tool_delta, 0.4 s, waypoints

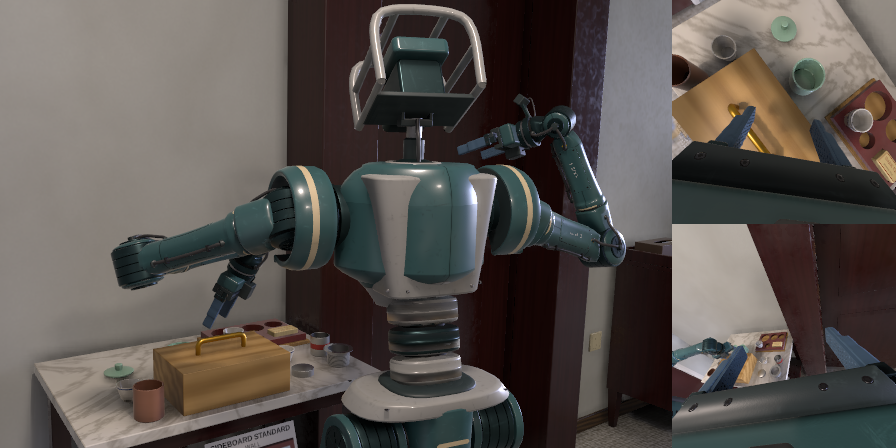R 333 45 1545, -74 35 57, 63 10 77, 110. L -265 427 1428, -45 89 11, 24 0 97, 77. Base. Camera 582, 0 14 99, 100 -2 0

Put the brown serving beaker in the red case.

R500500500 L534357499519498465500 B500500500
